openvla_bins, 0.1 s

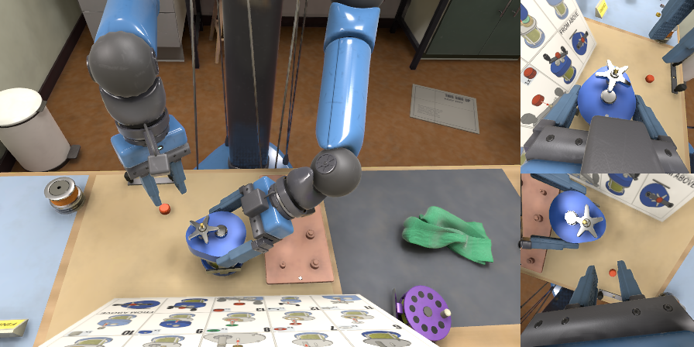R -156 28 553, 3 71 71, -81 43 -39, 35. L -65 107 573, -80 49 36, -22 -78 59, 86. Base. Camera 600, 4 -61 -79

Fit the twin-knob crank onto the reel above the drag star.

115 118 135 120 134 127 94 128 128 128 128 128 128 211 128 128 128
